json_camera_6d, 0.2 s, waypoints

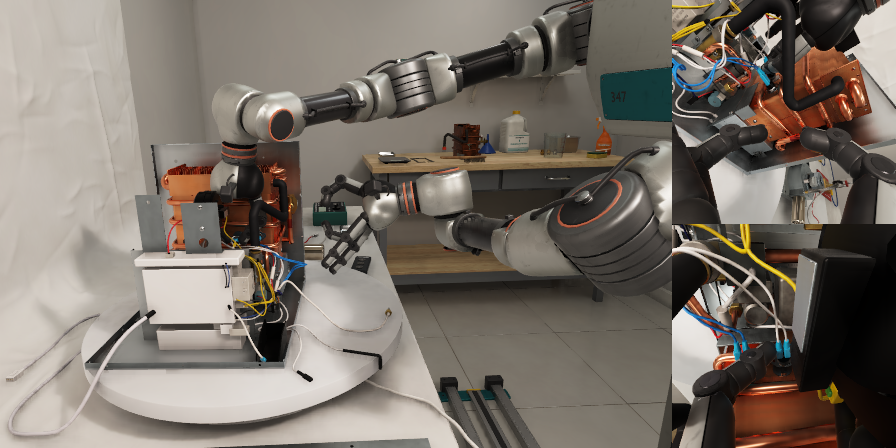R -188 22 826, -14 90 41, -99 -10 -12, 11, tips 0 -16 145, 23 78 145, 0 13 147, -23 78 145. L -28 -18 830, -96 17 23, -8 -93 36, 27, tips 0 23 129, 23 -102 130, 0 -22 131, -23 -102 129. Base. Camera 475, -3 -97 -26
{"right": {"position": [-0.188, 0.022, 0.826], "rotation": [0.066, 0.425, -0.903, -0.988, -0.101, -0.119], "gripper": 0.011, "thumb": [0.000, -0.016, 0.145], "index": [0.023, 0.078, 0.145], "middle": [0.000, 0.013, 0.147], "ring": [-0.023, 0.078, 0.145]}, "left": {"position": [-0.028, -0.018, 0.830], "rotation": [-0.276, -0.325, -0.905, -0.076, -0.931, 0.357], "gripper": 0.027, "thumb": [0.000, 0.023, 0.129], "index": [0.023, -0.102, 0.130], "middle": [0.000, -0.022, 0.131], "ring": [-0.023, -0.102, 0.129]}, "base": [0.000, 0.000, 0.000]}

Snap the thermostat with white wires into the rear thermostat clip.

{"right": {"position": [-0.188, 0.024, 0.827], "rotation": [0.064, 0.422, -0.905, -0.986, -0.113, -0.122], "gripper": 0.000, "thumb": [0.000, -0.009, 0.142], "index": [0.023, 0.078, 0.145], "middle": [0.000, 0.001, 0.142], "ring": [-0.023, 0.078, 0.145]}, "left": {"position": [-0.028, -0.018, 0.831], "rotation": [-0.276, -0.325, -0.905, -0.076, -0.931, 0.357], "gripper": 0.027, "thumb": [0.000, 0.023, 0.129], "index": [0.023, -0.101, 0.130], "middle": [0.000, -0.022, 0.130], "ring": [-0.023, -0.102, 0.129]}, "base": [0.000, 0.000, 0.000]}
